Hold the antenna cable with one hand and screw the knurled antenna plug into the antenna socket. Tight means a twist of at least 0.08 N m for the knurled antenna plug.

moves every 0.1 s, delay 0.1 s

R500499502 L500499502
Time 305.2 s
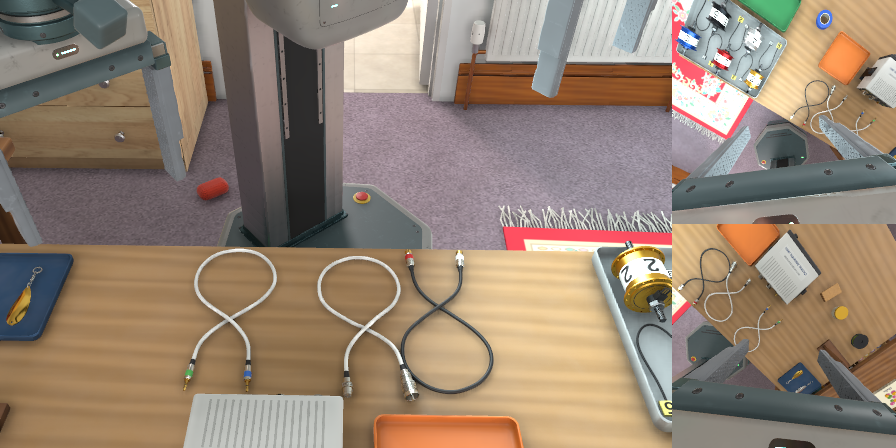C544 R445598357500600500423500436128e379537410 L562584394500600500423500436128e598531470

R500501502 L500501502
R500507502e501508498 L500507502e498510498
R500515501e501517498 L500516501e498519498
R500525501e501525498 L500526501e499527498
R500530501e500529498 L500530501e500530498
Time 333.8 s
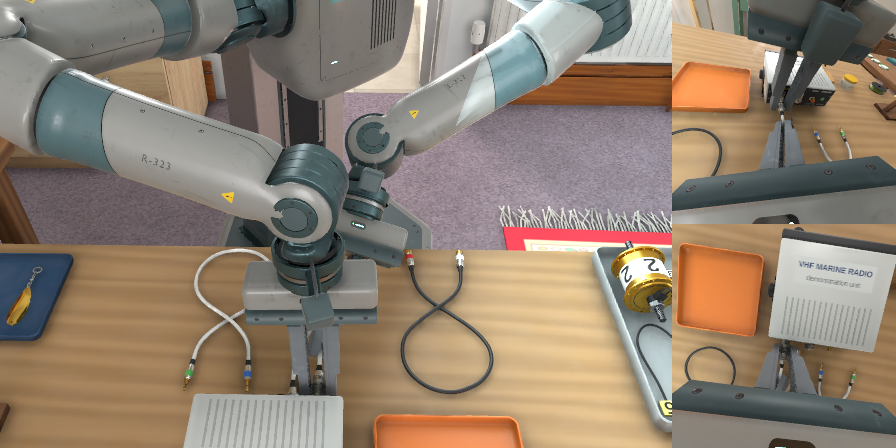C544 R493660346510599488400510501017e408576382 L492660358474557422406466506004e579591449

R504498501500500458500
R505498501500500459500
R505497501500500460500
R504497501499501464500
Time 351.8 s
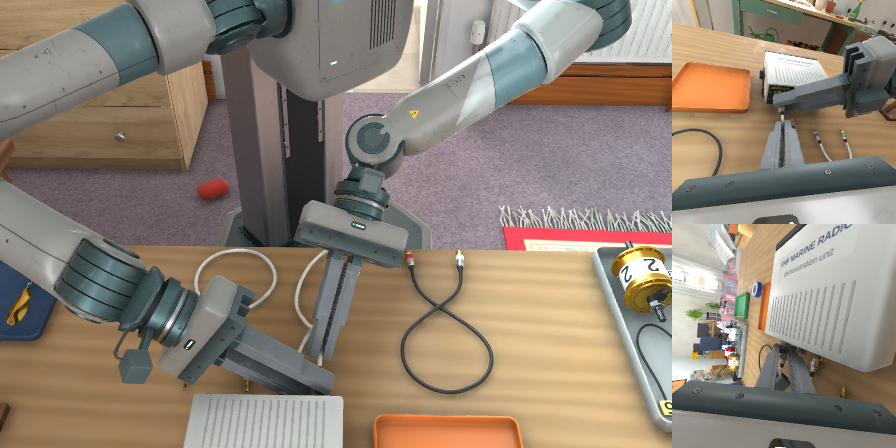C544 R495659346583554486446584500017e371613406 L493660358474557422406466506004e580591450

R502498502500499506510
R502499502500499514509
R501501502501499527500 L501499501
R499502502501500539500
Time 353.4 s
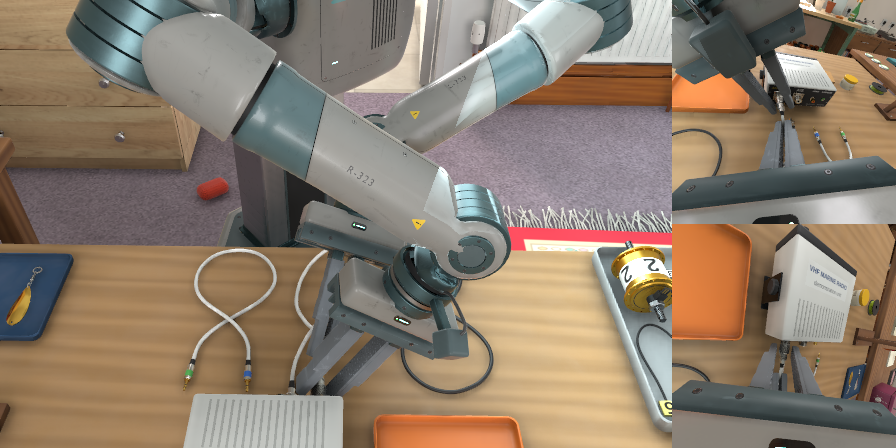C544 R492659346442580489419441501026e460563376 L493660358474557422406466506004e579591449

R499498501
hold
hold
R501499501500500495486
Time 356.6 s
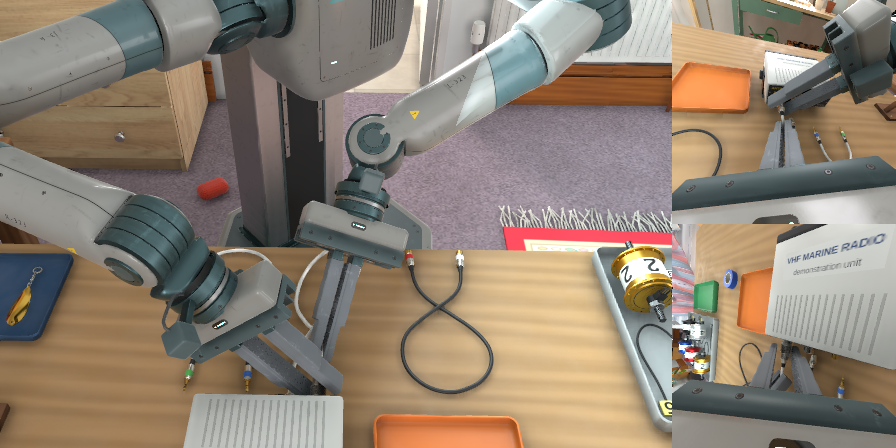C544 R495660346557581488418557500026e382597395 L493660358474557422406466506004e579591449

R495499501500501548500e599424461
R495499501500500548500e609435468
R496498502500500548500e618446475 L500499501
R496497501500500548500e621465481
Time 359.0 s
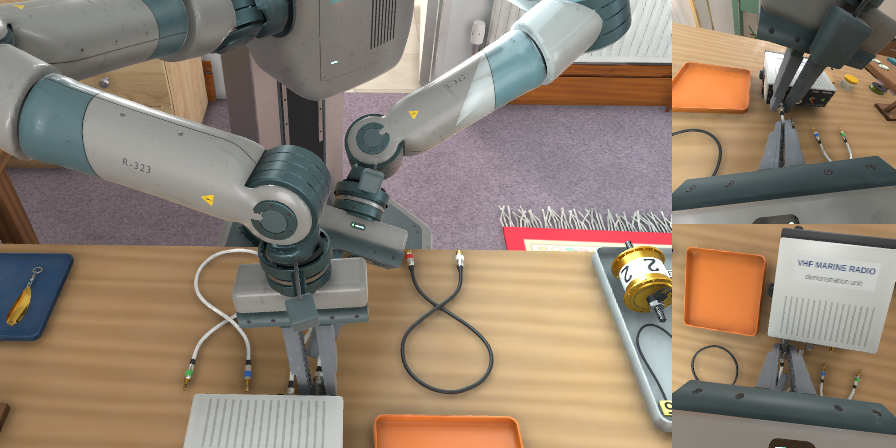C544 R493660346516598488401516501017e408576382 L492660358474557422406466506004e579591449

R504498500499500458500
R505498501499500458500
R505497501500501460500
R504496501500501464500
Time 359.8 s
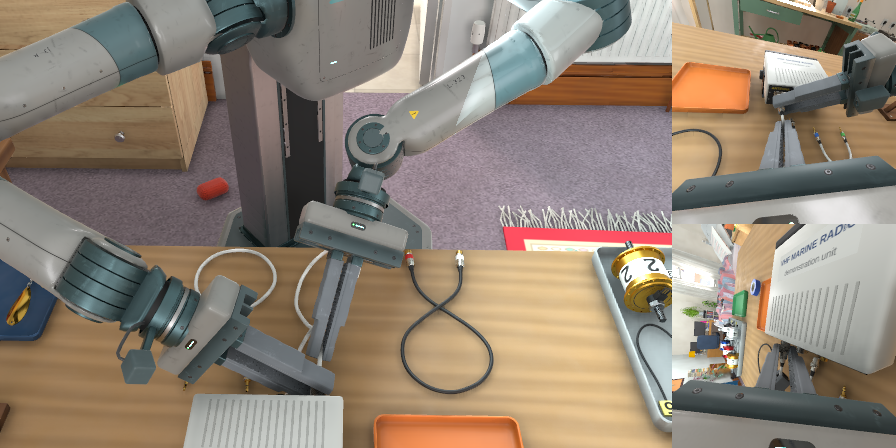C544 R495659346583555488445584501017e372612405 L493660357474557422406466506004e579591449

hold
R502498500
R502498501500500500510
R502498501500500506509
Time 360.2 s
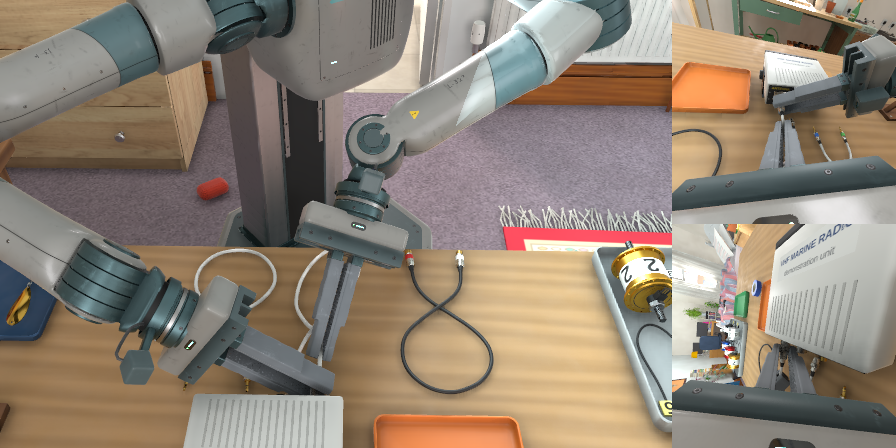C544 R495659346583554487446584501018e372613406 L493660357474557422406466506004e579591449

R501500502500500514500
R499501502500500527500
R497501502500500538500 L501499501
R497500500500500545500
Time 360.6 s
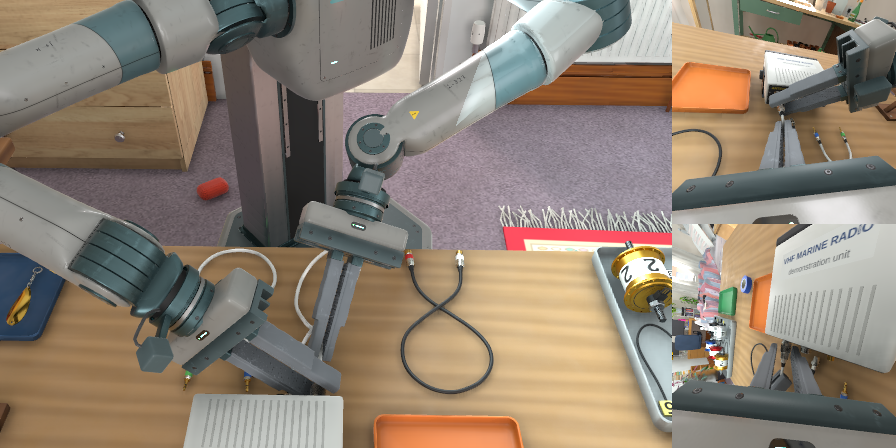C544 R495659346572569488431572500026e375608402 L493660357474557422406466506004e579591449

R496500499500501548500
R495500500500501548500e585419456
R495500501500501548500e597426462
R495499501500500547500e607436469
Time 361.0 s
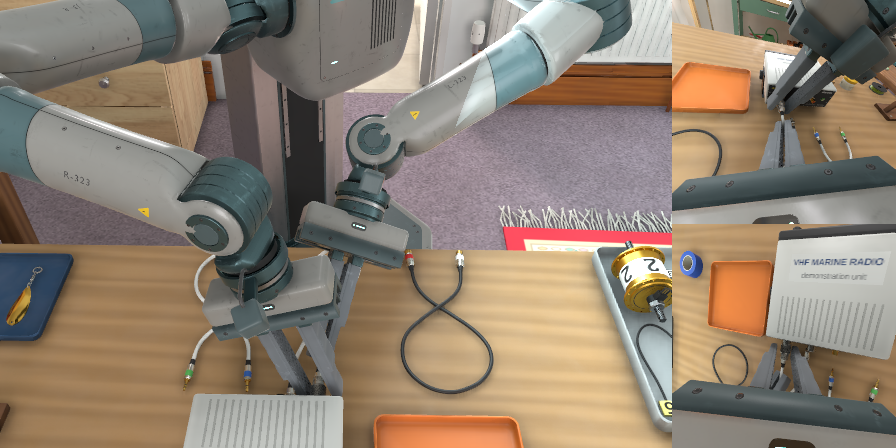C544 R494660346525596488403525501026e396582387 L493660357474557422406466506004e579591449

R496498502500500547500e617447475 L500498501
R496497502500500548500e620466481
R497497502500500548500e622485486
R497497502500500545500
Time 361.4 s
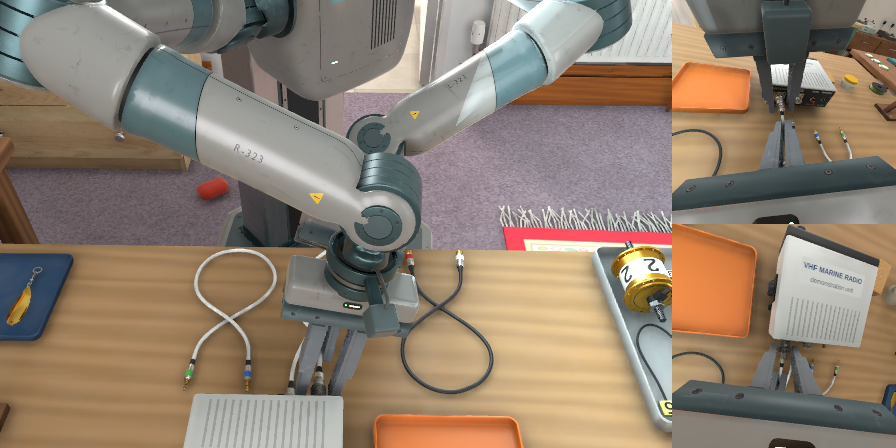C544 R492660346470595488405470501026e433562378 L493660357474557422406466506004e579591449

R498496502500500539500e588521491
R498496502500500527500e553527492
Re523523493
hold
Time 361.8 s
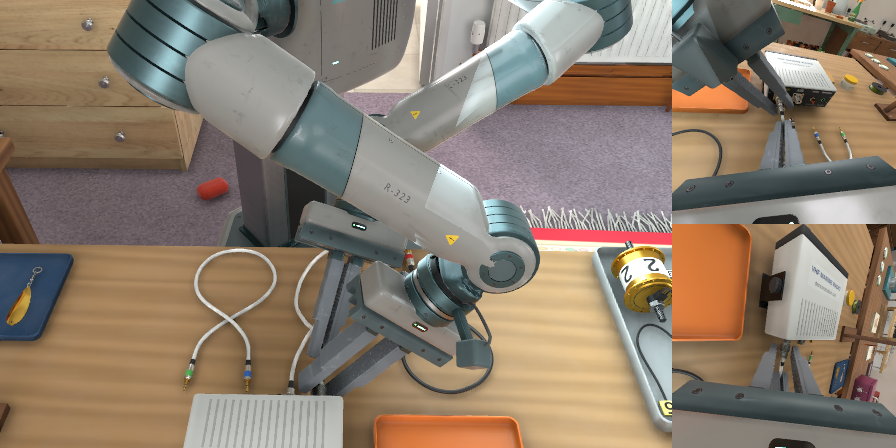C544 R492659346434574489426433501026e464566375 L493660357474557422406466506004e579591449

hold
R500499501
hold
R500499501500500500487
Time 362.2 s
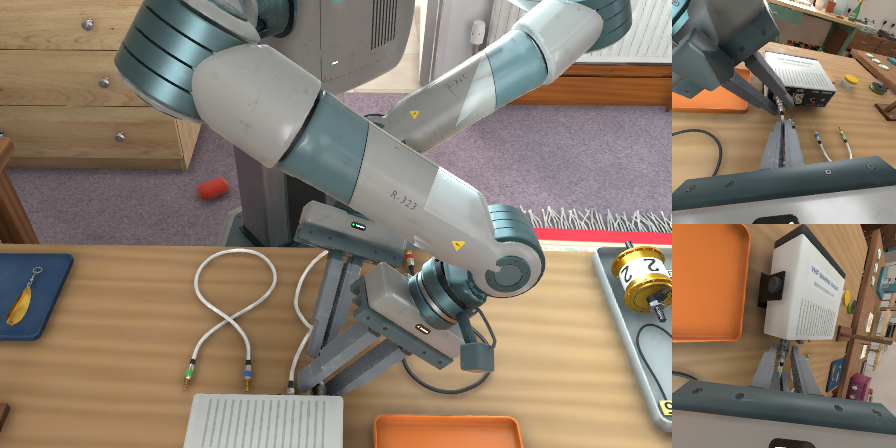C544 R491659346432573489427432501026e466568374 L493660357474557422406466506004e579591449

R501499501500500496500
R500499501500500491500
R501500501500500480500
R502500501499500470500
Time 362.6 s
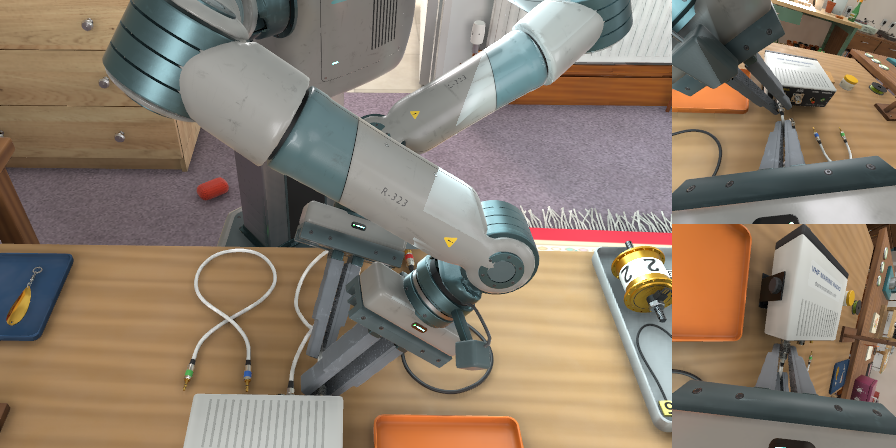C544 R492659346437577489423437501017e463567374 L493660357474557422406466506004e579591449

R502500501499500462500
R503500501499500459500e406505511
R503500501500500459500
R504500501500501459500
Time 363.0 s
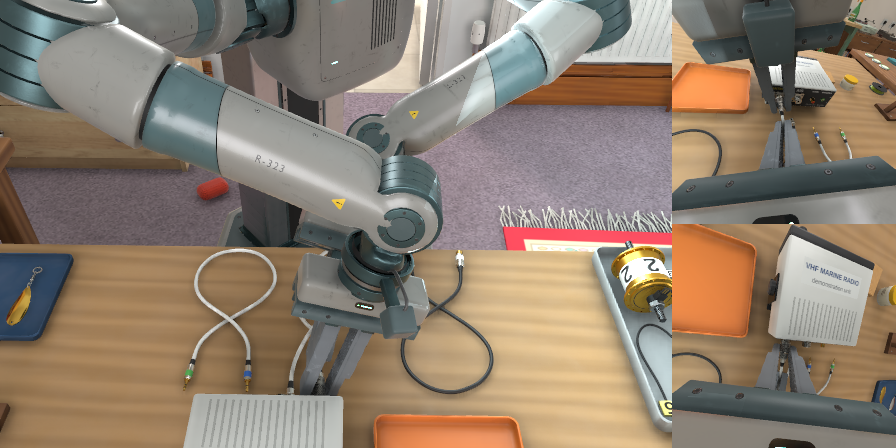C544 R492660346476596488403476501017e435566376 L492660357474557422406466506004e579591449

R504499501500501459500
R504499501500500459500
R504498501500500459500
R504498501500500459500
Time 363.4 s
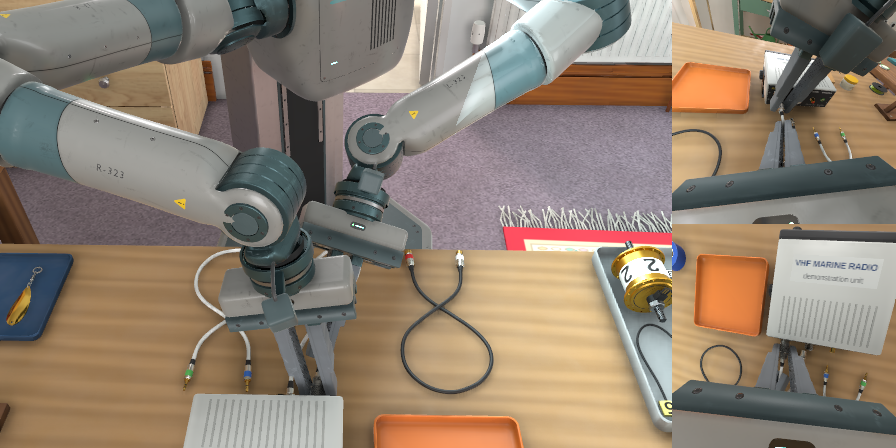C544 R493660346525596488403525501017e402579384 L492660357474557422406466506004e579591449

R505498501500500459500
R505497501499500459500
R504497501499501462500
R503496501499501468500
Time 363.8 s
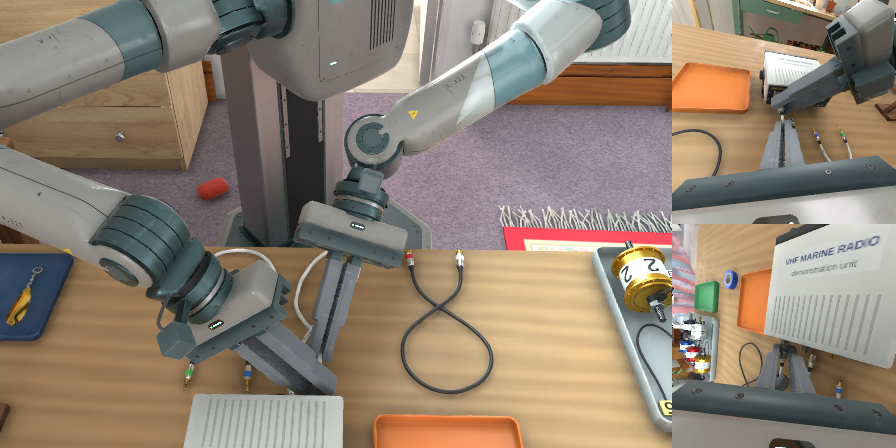C544 R494659346568573488427568500017e379602397 L492660357475557422406466506004e579591449

R502496501499501479500e486527519
R502497501500501489500
hold
R502498501500500499500 L501499501
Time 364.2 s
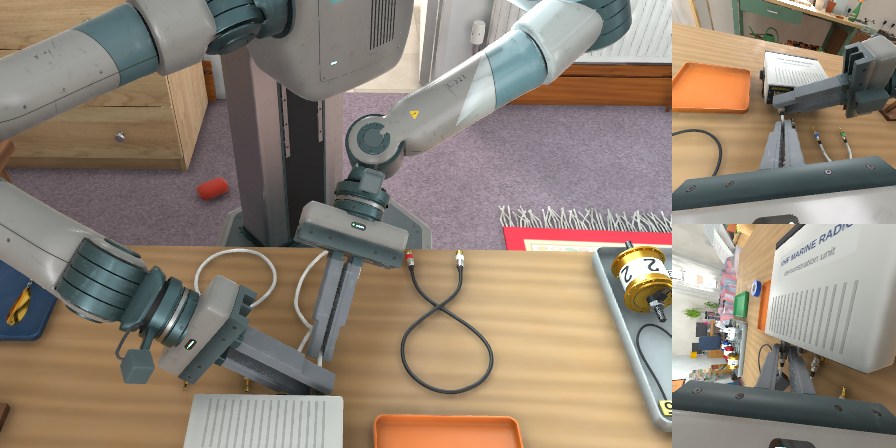C544 R495659346583554487446584501017e372613406 L493660357474557422406466506004e579591449

hold
hold
R501498501500500506510
R501499501500500514509
R501500502500499528500
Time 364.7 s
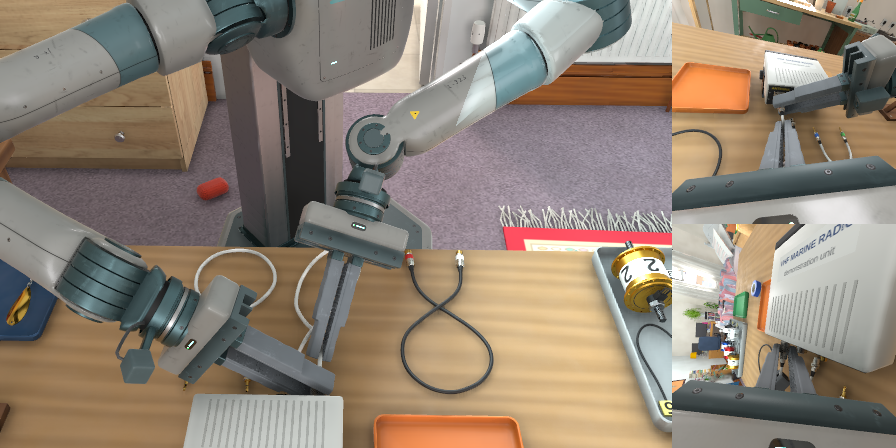C544 R495659346582556487443582501017e372613406 L493660357474557422406466506004e579591449

R500500502500499538500
R499501501500500545500
R498500501500500547500
R496500500500500547500e585419456
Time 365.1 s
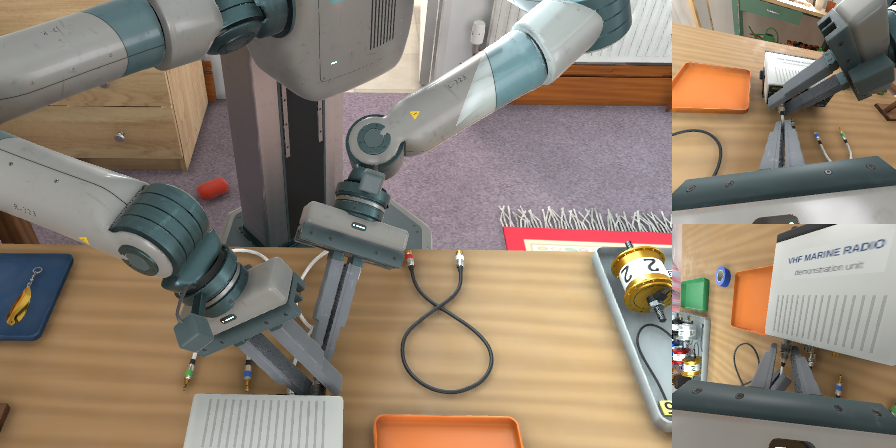C544 R495660346550586488414551501026e382597395 L493660357474557422406466506004e580591449

R495499500500500547500e597426462
R495499501500500547500e607436469
R496498501500500547500e617447476
R496497501500500548500e620466481
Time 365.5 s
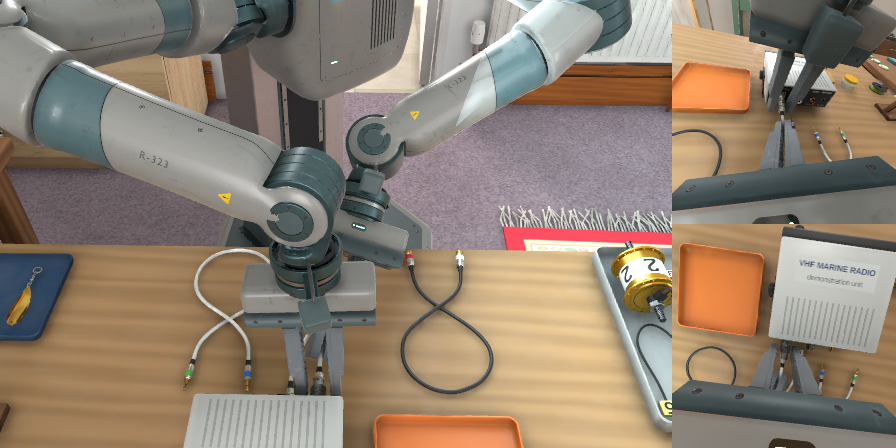C544 R493660346498599488400498501026e413570381 L493660357474557422406466506004e579591449

R496496501500500548500e622485486
R497496502500500545500e611501491 L500499501
R498496502500500539500e588520492
R498496502499500527500e553527492
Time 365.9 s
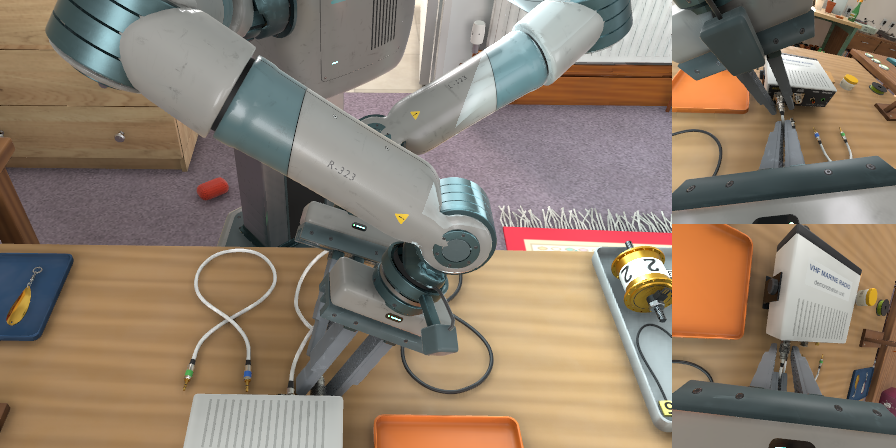C544 R492659346446584489416446501026e453561376 L493660357474557422406466506004e579591449

hold
hold
hold
R501499501500500500500
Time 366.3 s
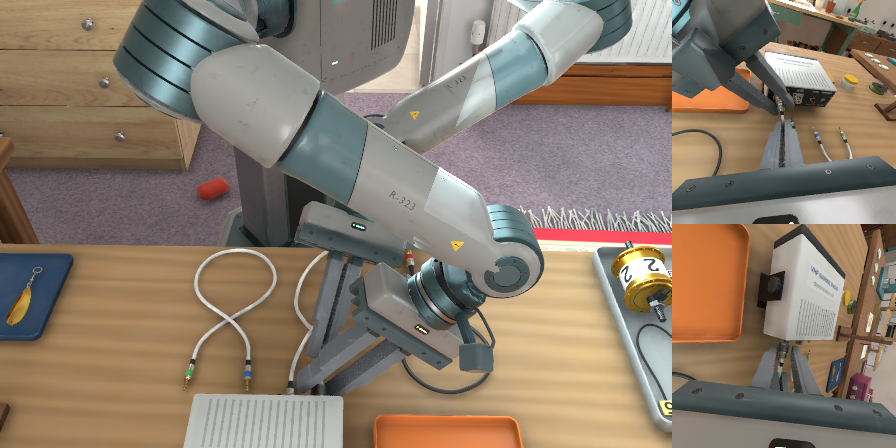C544 R491659346432573489427432501026e465567374 L493660357474557422406466506004e579591449

hold
hold
R500499501500500495487
R501500501500500488500
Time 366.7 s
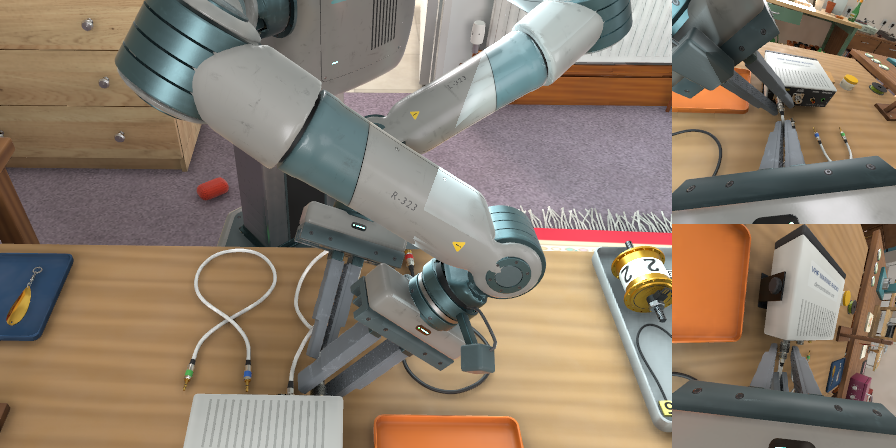C544 R491659346432573489427432501026e466568374 L493660357474557422406466506004e579591449

R501500501500500477500
R502500501499500467500
R502500501499500461500e408501507
R503500501499500459500e403508512
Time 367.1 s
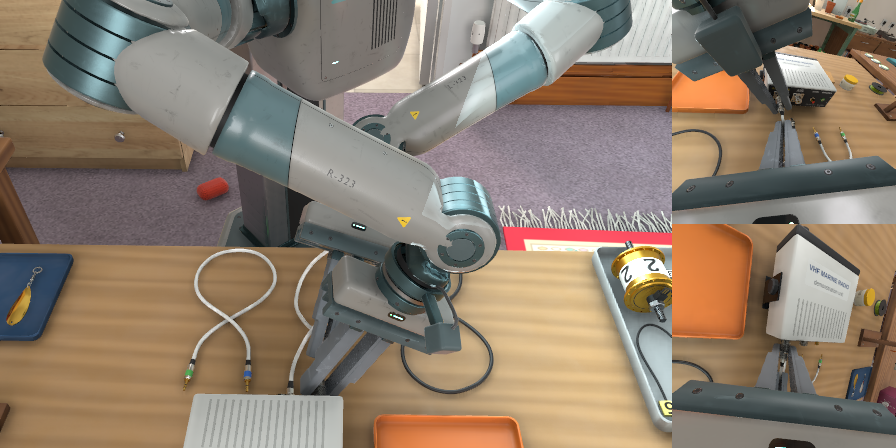C544 R492659346456589488411455501017e451566374 L493660357474557422406466506004e579591449

R503500501500500459500
R504500501500500459500
R504499501500500459500
R504499501500500458500
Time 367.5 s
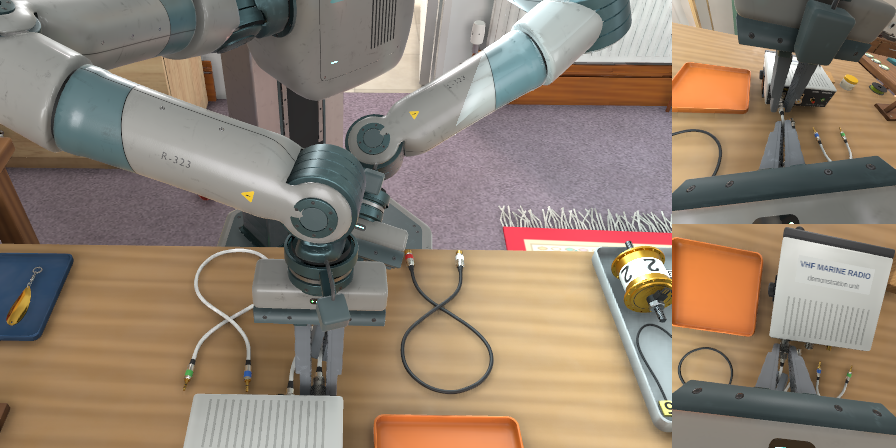C544 R493660346503599488400504501017e416571379 L493660357474557422406466506004e579591449

R504498501500500458500
R504498501500500458500
R505498501500500459500
R505497502500501460500
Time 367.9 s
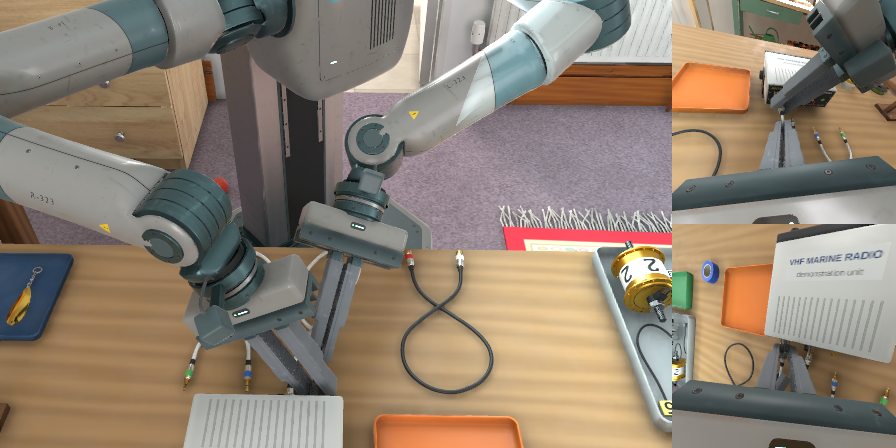C544 R494659346551585488414552500017e387593391 L492660357474557422406466506004e579591449

R504497501499501465500
R503496501499501471500e477537528 L500498501
R502497501499501482500e488525516
hold
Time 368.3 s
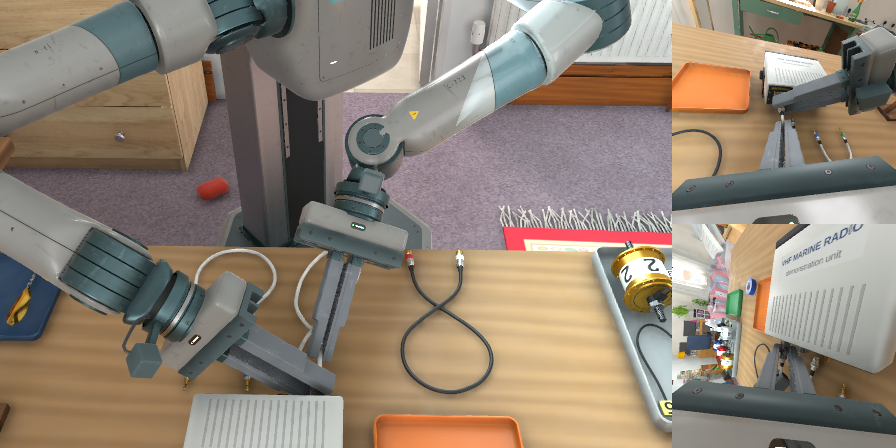C544 R495659346581557487442582500017e373610404 L493660357474557422406466506004e579591449

L501499501
R502498501 L501499501
hold
R502498501500500501510
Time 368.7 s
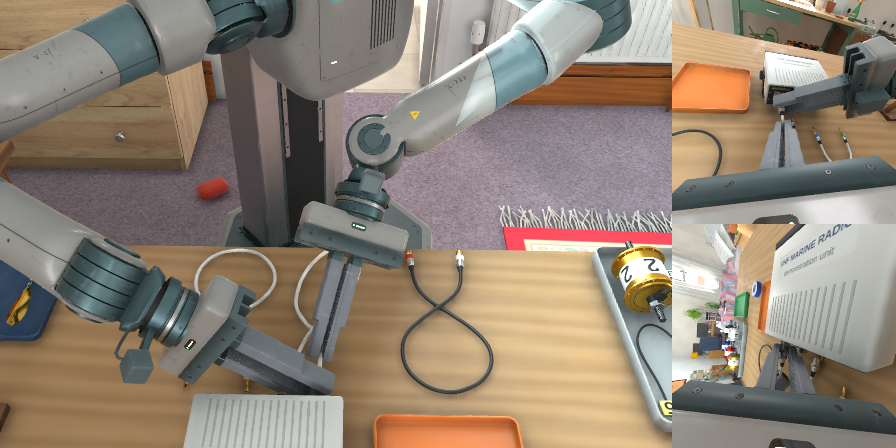C544 R495659346583554487446584501017e371614406 L493660357474557422406466506004e579591449

R502498501500499506509
R500500502500499514500
R499501502501499527500
R498502502501500538500
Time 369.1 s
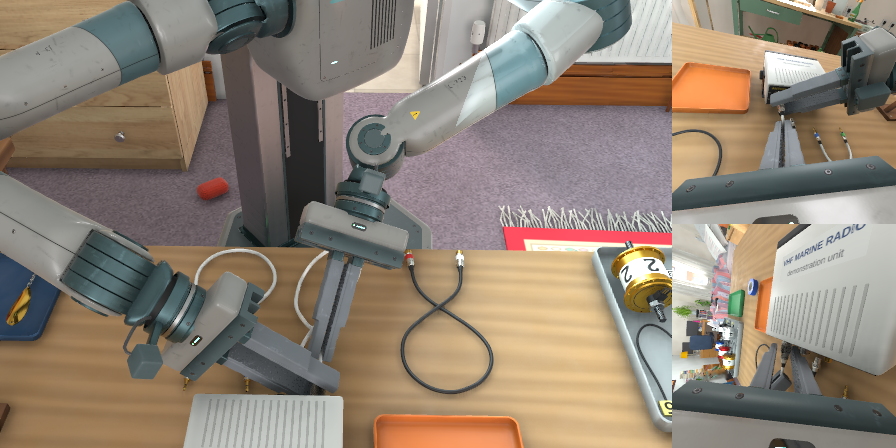C544 R495659346578561488438579500026e373611404 L493660357474557422406466506004e579591449

R497500501500501545500
R496500500499501548500e571419453
R495500500499501548500e585421456
R495500501500500548500
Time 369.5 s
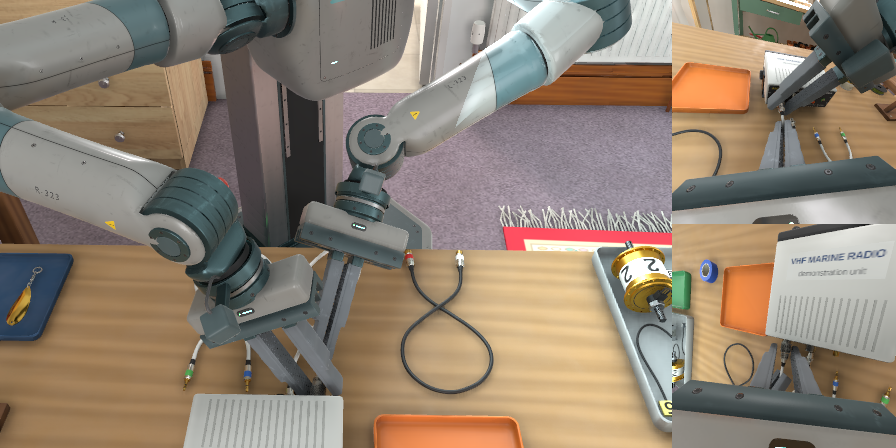C544 R494660346538592488408539501026e388589391 L493660357474557422406466506004e579591449

R496499501501500547500
R496498502501500547500
R496497501500500548500e620466481
R496497501500500548500e622485486
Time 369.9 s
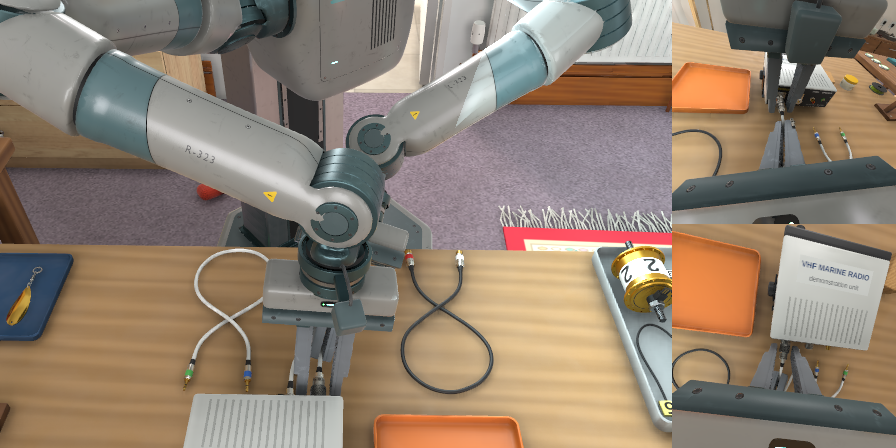C544 R492660346484598489401484501026e423565379 L493660357474557422406466506004e579591449

R497497502500500545500e611502491
R498497502500500538500e587519492
R499497502500500526500e553527492
R499497502500500514500
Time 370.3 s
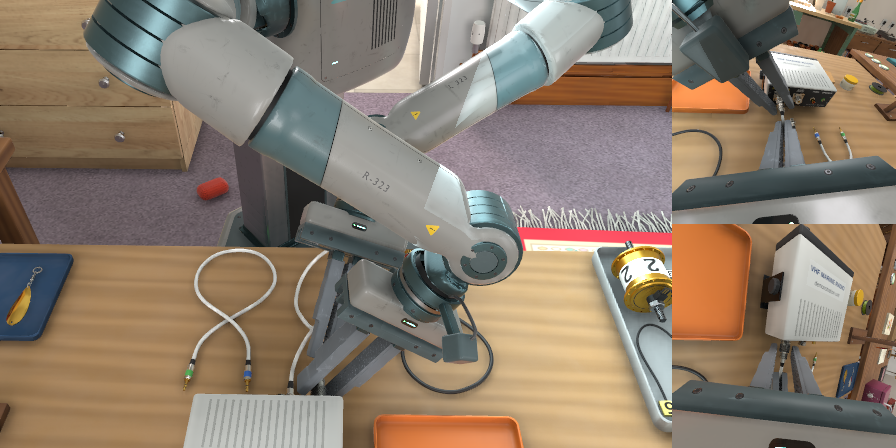C544 R492659346438578489422438501026e460563376 L493660357474557422406466506004e579591449

hold
L500498501
R500499501
hold
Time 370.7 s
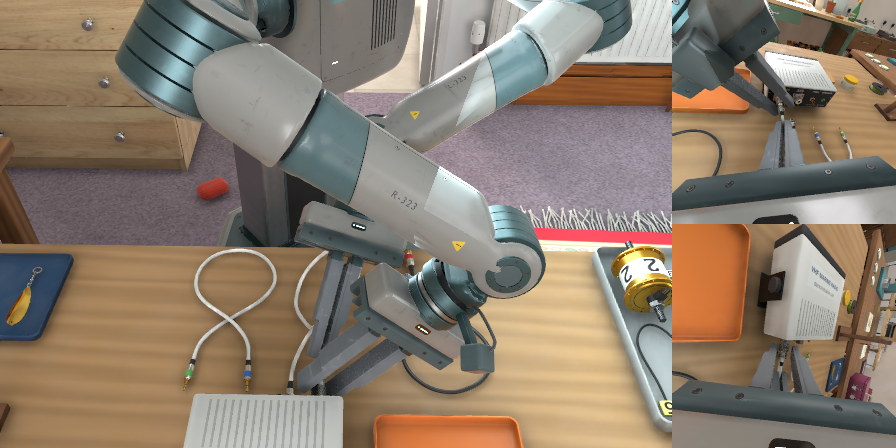C544 R491659346432573489427432501026e466567374 L493660357474557422406466506004e579591449

hold
hold
hold
R499499501
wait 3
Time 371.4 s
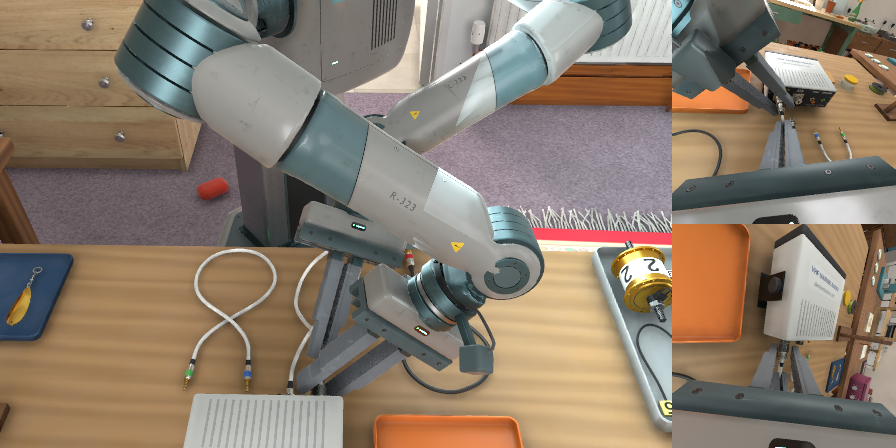C544 R491659346432573489427432501026e466567374 L493660357474557422406466506004e579591449

R501499501499500495487
R501500501499500488500
R501500501499500477500
R502500501500500467500e421501501 L500499501
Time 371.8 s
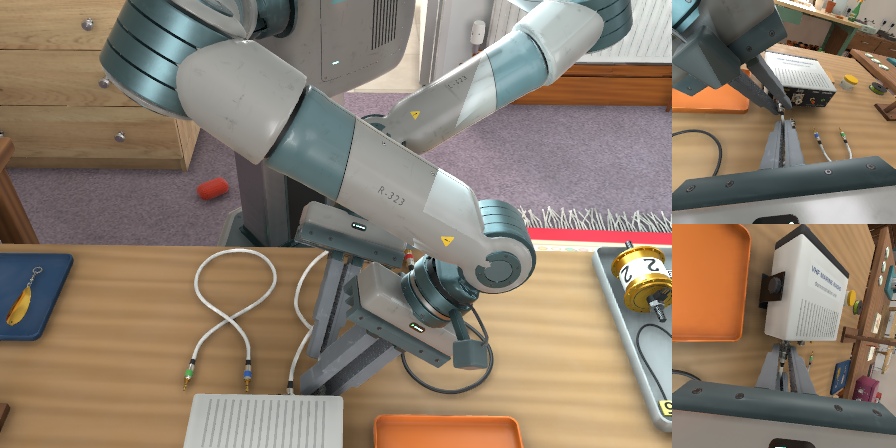C544 R491659346438578488422438501017e463567374 L493660357474557422406466506004e579591449

R502500501500500461500e407503506
R502499501500500459500e403509512
R503499501500500459500
R503499501499500459500
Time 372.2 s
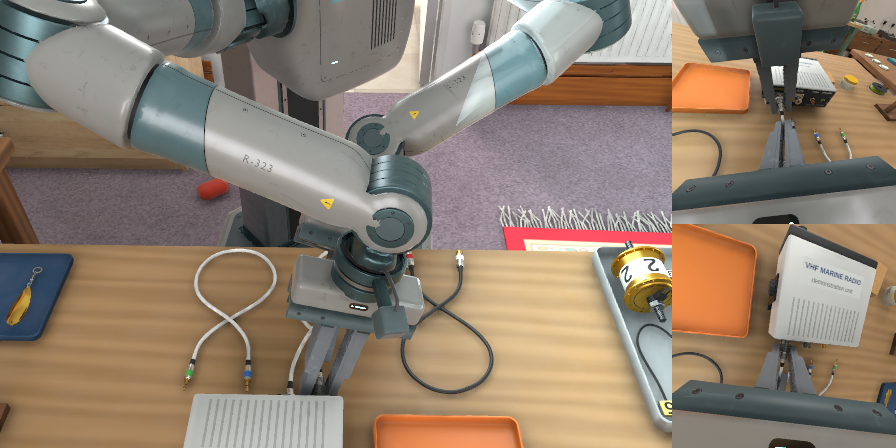C544 R492660346479597488402479501017e433567376 L493660357474557422406466506004e579591449

R503498501499500459500
R503498501500500459500
R503498501500500459500
R503497501500500459500
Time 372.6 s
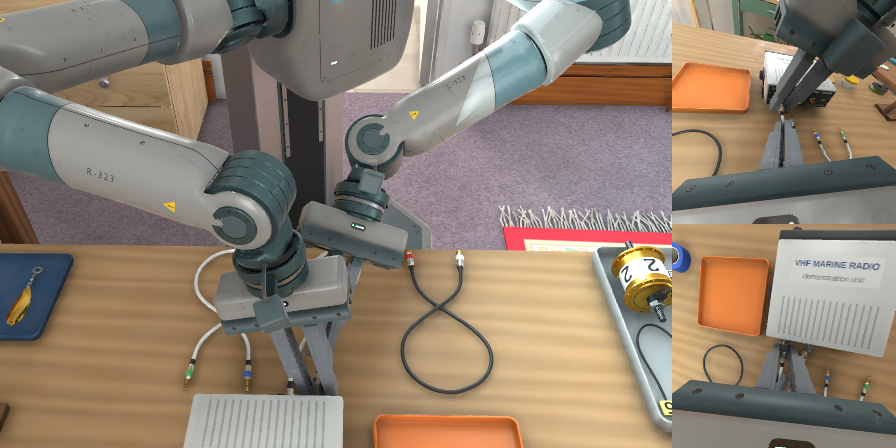C544 R494660346528595488404528500017e400581384 L492660357474557422406466506004e579591449

R503497502500501459500
R503496502500501460500
R503496502500501464500
R502496501499501471500
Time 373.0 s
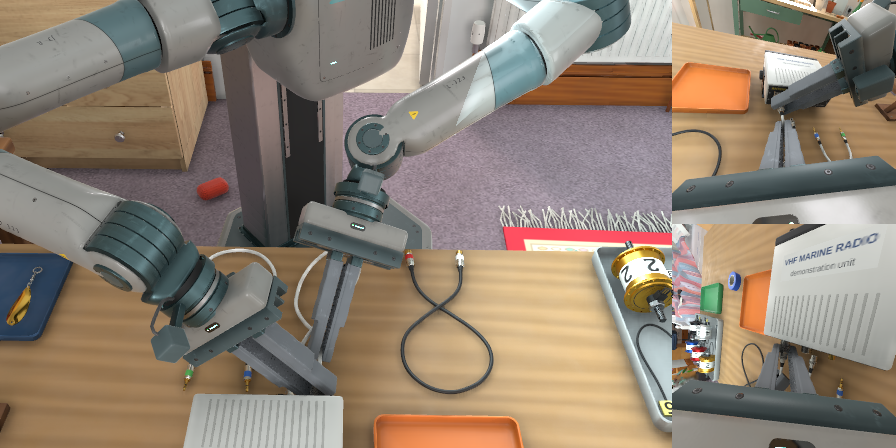C544 R495659346570570488429571500017e378603399 L492660357475557422406466506004e579591449

R501497501499501482500
hold
R500498501500500498500
hold
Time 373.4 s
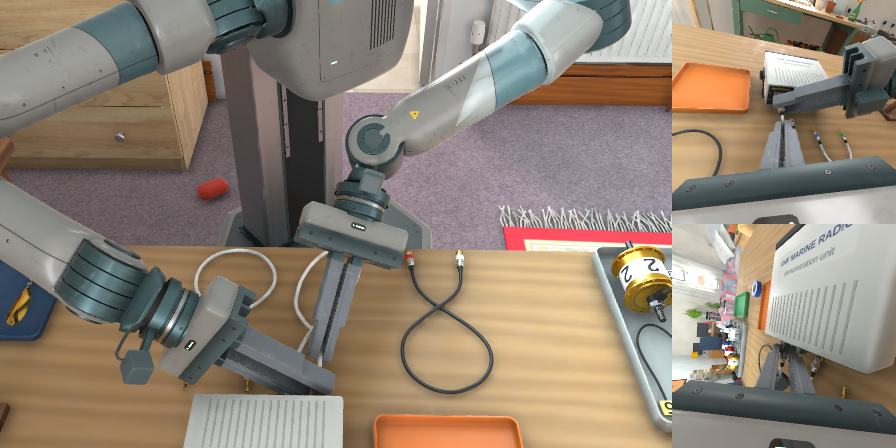C544 R495659346583554487446584500017e371612406 L493660357474557422406466506004e579591449

hold
hold
R500498502500500506510
R500499502500500514509
R500500502500500527500
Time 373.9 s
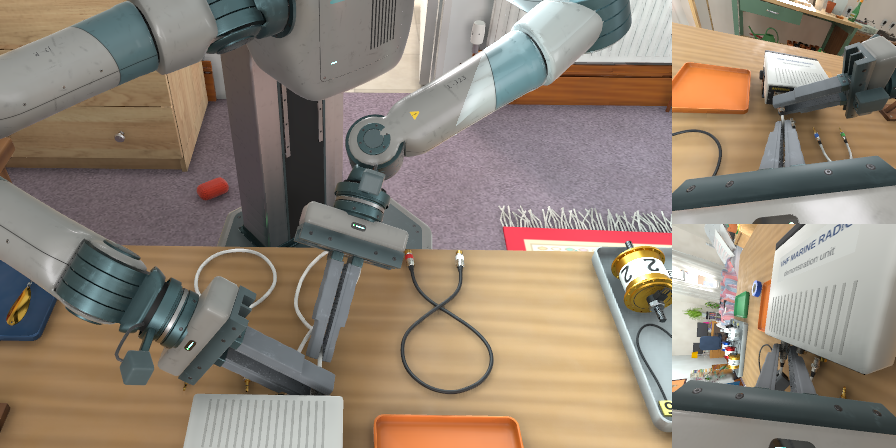C544 R495659346583555487445583501022e372612406 L493660357474557422406466506004e579591449

R499502502500500538500e539446461 L501499501e498502499
R497501500500500545500 Le499499500
R495500499500501548500
R494499500500501548500
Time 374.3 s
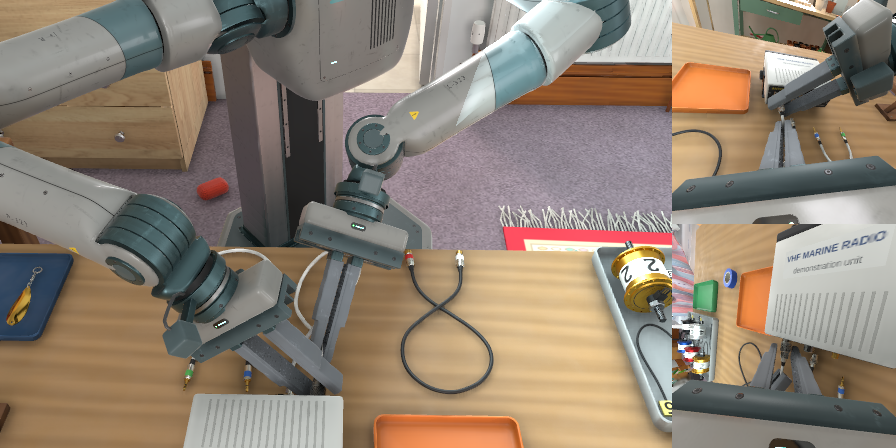C544 R495660347557581488418557500026e382597395 L493660357474557422406466506004e579591449

R495499501500501547500
R495499501500500546500e607432470
R496498501500500546500e615447476
R496498502501500547500e619468480 L500499501
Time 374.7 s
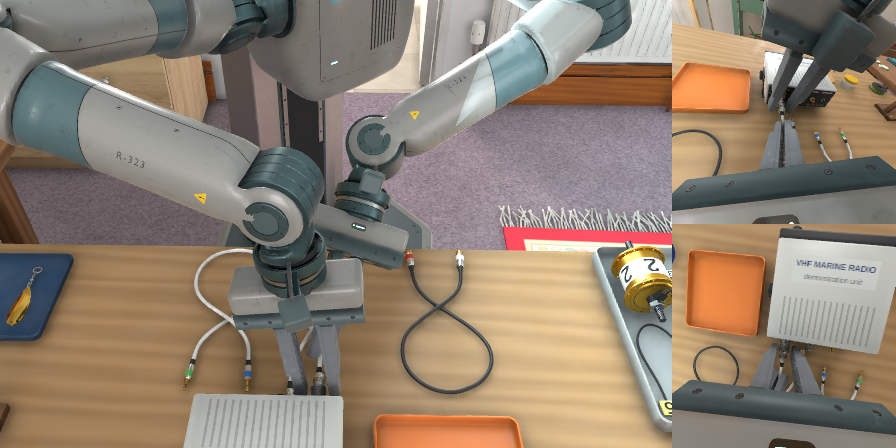C544 R493660346505599488400506501026e412569382 L493660357474557422406466506004e579591449

R497497502501500548500e623485485
R497497502500500545500
R498496502500500539500e589522490
R498497502500500528500e554532490
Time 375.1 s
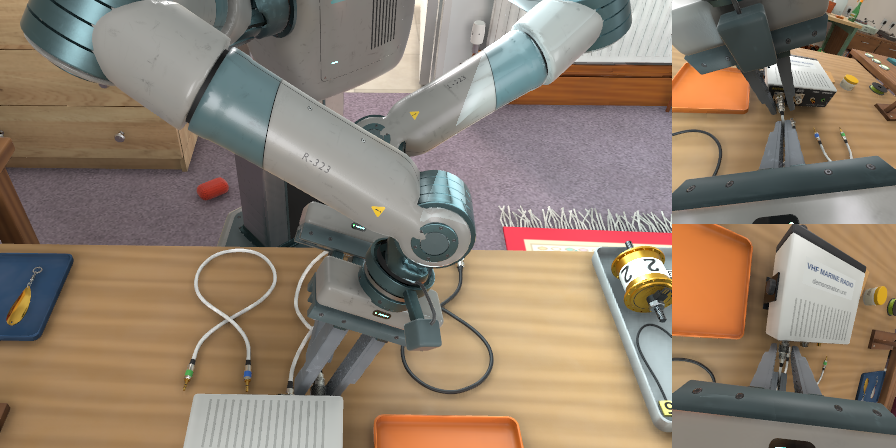C544 R492660346452587489412452501026e452560377 L493660357474557422406466506004e579591449

R498498502500500515500
hold
hold
hold
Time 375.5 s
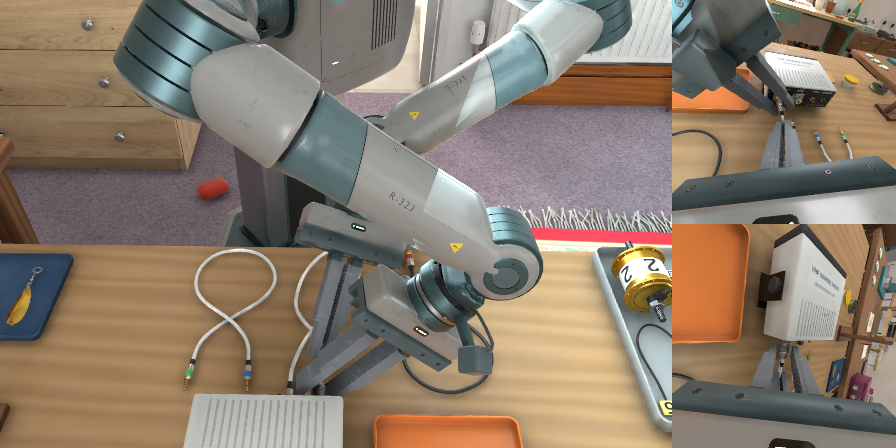C544 R491659346432573489427432501026e465567374 L493660357474557422406466506004e579591449

hold
hold
R501499501500500495487
R501500501500500488500
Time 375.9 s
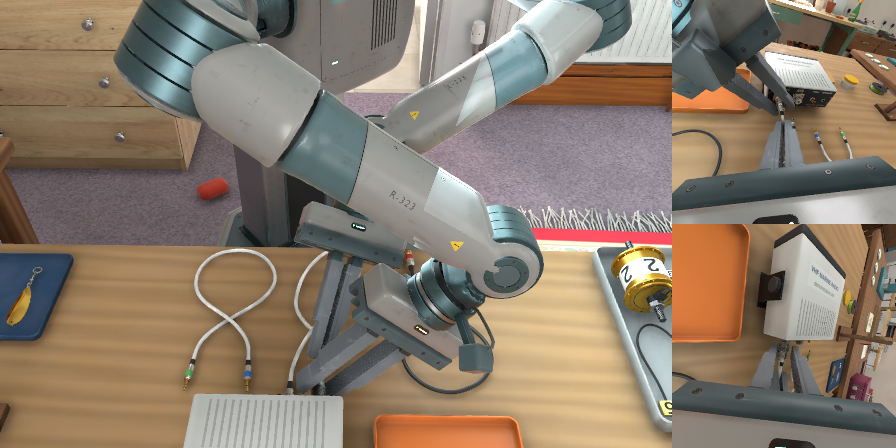C544 R491659346432573489427432501023e466567374 L493660357474557422406466506004e579591449

R501500501499500477500
R502500501499500467500
R502500500499500461496
R502499500500500459500e403509512
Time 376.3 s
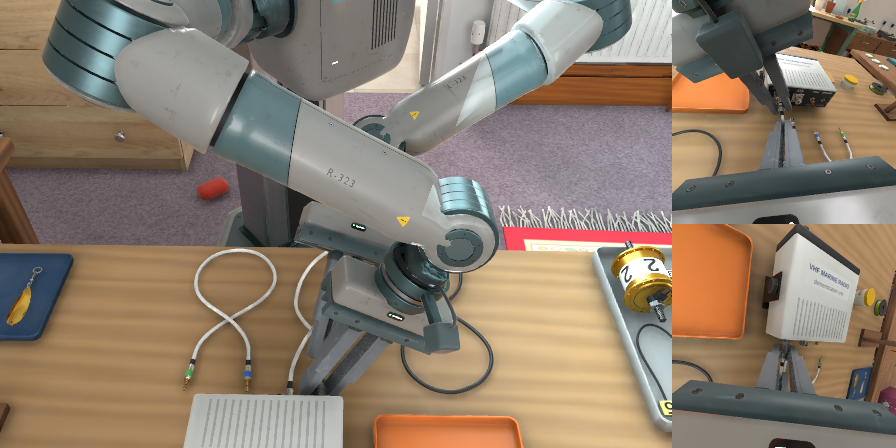C544 R492660346456589488411455501017e451565374 L493660357474557422406466506004e579591449

R503499501500500459500
R503499501500500459500
R503498501499500459500
R503498501500500459500
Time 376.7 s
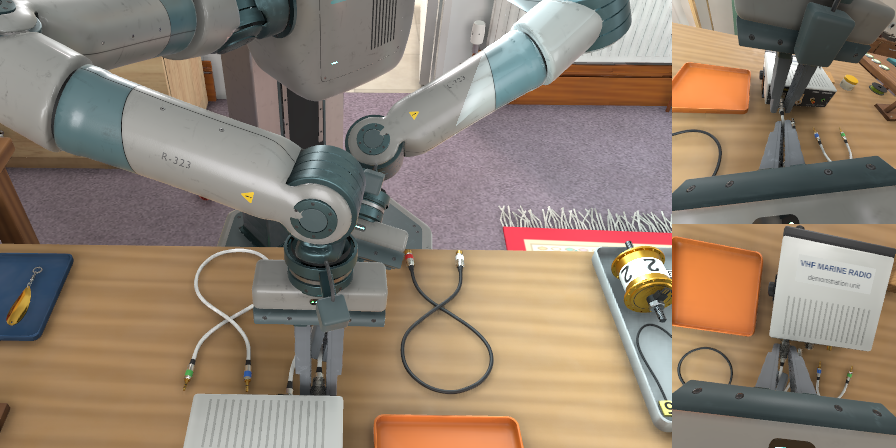C544 R493660346504599488400504500017e416571380 L492660357474557422406466506004e579591449

R503498501500501459500
R503497501500501459500
R503497501500500458500
R503496501499500459500
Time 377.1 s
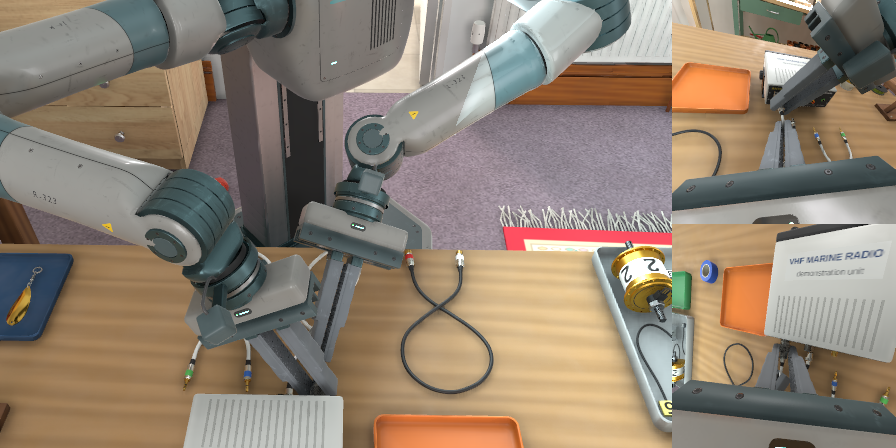C544 R494660346551585488414551501017e387592391 L492660357474557422406466506004e579591449

R502496501499500464500
R501495501499501471500 L501498501
R500496500500501482500
hold
